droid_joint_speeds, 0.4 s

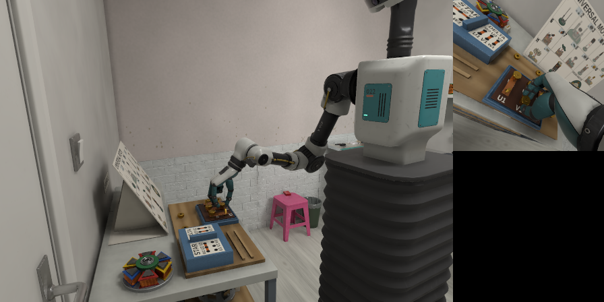R joints -7 28 117 14 -72 23, 414 -353 62, 1 0 -100, 98 -18 1, 20, tips 15 29 125, 24 64 126, 7 64 126, -10 40 66, -21 39 59. Torso joints 442. Base. Camera 832 555 493, -43 -88 -23, -90 44 -3

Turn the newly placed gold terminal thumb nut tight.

[0.02, -0.08, -0.01, -0.13, -0.05, 0.08, 0.98, 0.004, 0.049, -0.018, -0.004, -0.024, -0.008, -0.001, -0.022, -0.009, 0.001, 0.000, -0.013, 0.002, 0.001, -0.010, 0.000, 0.000, 0.000, 0.000]
